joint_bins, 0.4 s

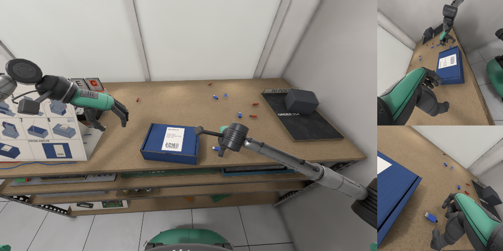R joints 41 44 -60 121 16 -89 77, 452 -135 853, 1 0 -100, 97 -26 1, 38, tips 16 9 109, 15 80 109, 6 43 74, -10 41 66, -22 40 59. L joints 38 71 -27 112 101 -74 -39, 434 255 998, 0 0 -100, -37 93 0, 50, tips 15 -14 124, 21 -79 125, 4 -80 126, -13 -80 121, -27 -82 109. Torso joints 279. Base. Head 0 42. Camera 122 0 1333, 68 0 -73, 0 -100 0

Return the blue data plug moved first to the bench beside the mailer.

142 176 157 158 189 152 83 87 128 129 128 128 128 128 128 128 128 128 128 128 129 127 129 128 128 128 127 128 128 127 134 128 128 128 128 128 128 128 128 128 128 128 128 128 128 128 128 128 128 128 128 128
